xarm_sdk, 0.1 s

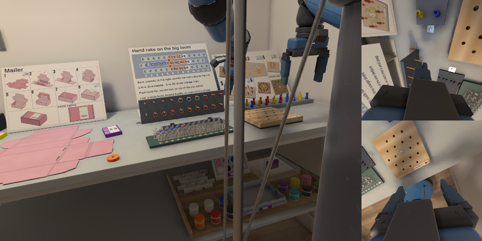R 435 -187 163, 14 0 -99, 0 -100 0, 94. L 661 1 103, 33 15 -93, -93 -10 -35, 1. Base. Camera -223 172 250, 96 5 -28, 2 -100 -8
right.set_servo_cartesian([434.7, -186.9, 163.4, 179.9, -8.1, 0.2])
right.set_gripper_position(850)
left.set_servo_cartesian([660.8, 1.1, 103.1, -159.4, 6.1, -81.7])
left.set_gripper_position(12)
base.move(0.0, 0.0, 0.0)

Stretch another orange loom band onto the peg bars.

right.set_servo_cartesian([434.6, -186.8, 163.4, 179.9, -8.1, 0.2])
left.set_servo_cartesian([654.7, 5.9, 102.6, -165.6, 7.4, -93.1])
left.set_gripper_position(49)
base.move(-0.1, -0.1, 0.0)
